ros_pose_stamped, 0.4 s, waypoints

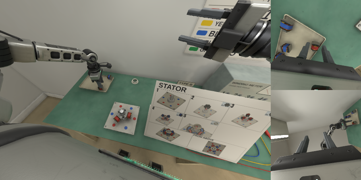R 437 -25 1218, 34 94 0, 0 0 -100, 50. L 447 381 840, 0 0 -100, -92 -40 0, 42. Base. Head 18 51. Camera 112 23 1302, 60 19 -78, 31 -95 0
right_pose: {position: {x: 0.4365, y: -0.0245, z: 1.2185}, orientation: {x: -0.698, y: 0.125, z: -0.122, w: 0.695}}
right_gripper: {position: 0.0499}
left_pose: {position: {x: 0.4470, y: 0.3814, z: 0.8396}, orientation: {x: 0.835, y: -0.550, z: -0.001, w: 0.000}}
left_gripper: {position: 0.0421}
base: {forward: 0.0000, left: 0.0000, turn_left: 0.000}
head: {pan: 0.313, tilt: 0.891}

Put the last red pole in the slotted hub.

left_pose: {position: {x: 0.4458, y: 0.3842, z: 0.8078}, orientation: {x: 0.835, y: -0.550, z: -0.001, w: 0.000}}
base: {forward: -0.0001, left: 0.0000, turn_left: 0.000}
